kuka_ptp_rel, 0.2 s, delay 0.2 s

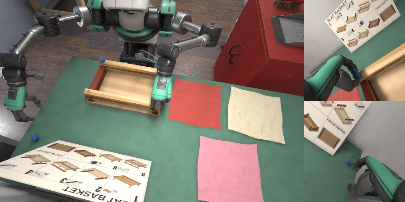R joints 137 37 -98 53 85 -72 25, 782 -319 897, -2 -1 -100, 99 -15 -2, 45, tips 15 17 124, 24 77 126, 6 77 125, -10 40 66, -21 39 59. L joints 136 46 -87 88 81 -78 38, 688 190 910, 1 0 -100, -100 9 -1, 20, tips 15 -29 124, 23 -63 126, 7 -64 125, -10 -43 56, -22 -41 51. Torso joints 42. Base. Camera 1012 198 1511, -48 -4 -88, -10 99 1

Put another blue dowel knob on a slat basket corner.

L: PTP_REL {A1 -0.10, A2 0.07, A3 -0.02, A4 0.11, A5 -0.07, A6 0.08, A7 0.06}
L: GRIP(5.0)
